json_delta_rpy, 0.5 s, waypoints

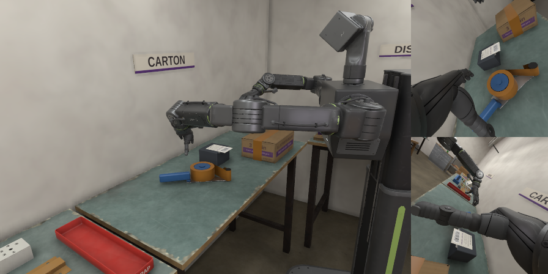R 437 -314 250, 22 26 -94, 61 72 35, 58, tips 96 -9 46, 18 61 105, 3 61 105, -10 61 102, -28 68 92. L 633 41 161, 1 0 -100, -17 99 0, 81, tips 13 31 88, 18 -110 90, 3 -111 91, -11 -111 88, -26 -105 70. Base. Camera 305 990 531, 25 -92 -30, -97 -25 -4

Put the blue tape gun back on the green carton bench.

{"right": {"position": {"x": 0.7, "y": 0.9, "z": -0.2}, "rotation": {"roll": -0.1, "pitch": 0.1, "yaw": 0.0}, "thumb": {"thumb_x": 0.6, "thumb_y": 0.5, "thumb_z": -0.2}, "index": {"index_x": 0.0, "index_y": 0.1, "index_z": 0.0}, "middle": {"middle_x": 0.0, "middle_y": -0.2, "middle_z": -0.1}, "ring": {"ring_x": 0.4, "ring_y": 0.0, "ring_z": -0.2}, "little": {"little_x": -0.4, "little_y": -0.6, "little_z": 0.2}}, "left": {"position": {"x": 0.6, "y": 0.7, "z": -0.5}, "rotation": {"roll": -0.1, "pitch": 0.0, "yaw": 0.0}, "thumb": {"thumb_x": 0.0, "thumb_y": 0.2, "thumb_z": -0.2}, "index": {"index_x": -0.1, "index_y": 0.0, "index_z": -0.1}, "middle": {"middle_x": 0.1, "middle_y": 0.0, "middle_z": -0.1}, "ring": {"ring_x": 0.1, "ring_y": 0.0, "ring_z": -0.1}, "little": {"little_x": 0.0, "little_y": -0.1, "little_z": -0.1}}, "base": {"forward": -34.5, "left": -8.0, "turn_left": -6.1}}
